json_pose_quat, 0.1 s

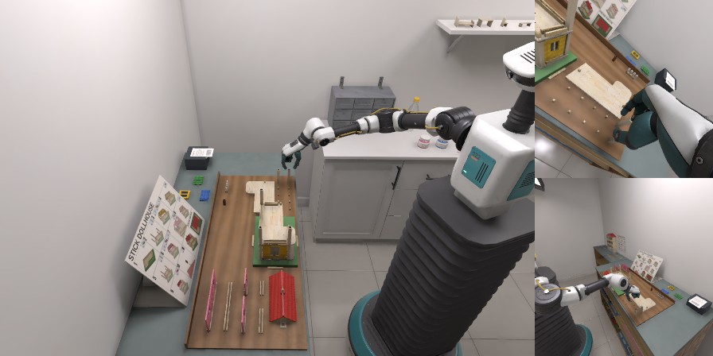R 431 -596 152, 1 0 -100, 97 -25 1, 15, tips 15 25 124, 15 68 126, 7 43 74, -10 40 66, -21 39 59. Base. Camera 954 560 1119, -26 -73 -63, -94 33 0
{"arm": {"position": [0.431, -0.596, 0.152], "rotation": [0.001, 0.790, 0.614, 0.003], "gripper": 0.015, "thumb": [0.015, 0.025, 0.124], "index": [0.015, 0.068, 0.126], "middle": [0.007, 0.043, 0.074], "ring": [-0.010, 0.040, 0.066], "little": [-0.021, 0.039, 0.059]}, "base": [0.000, 0.000, 0.000]}

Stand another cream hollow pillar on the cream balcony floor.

{"arm": {"position": [0.418, -0.633, 0.135], "rotation": [0.002, 0.826, 0.564, -0.002], "thumb": [0.015, 0.025, 0.125], "index": [0.015, 0.068, 0.125], "middle": [0.007, 0.044, 0.074]}}
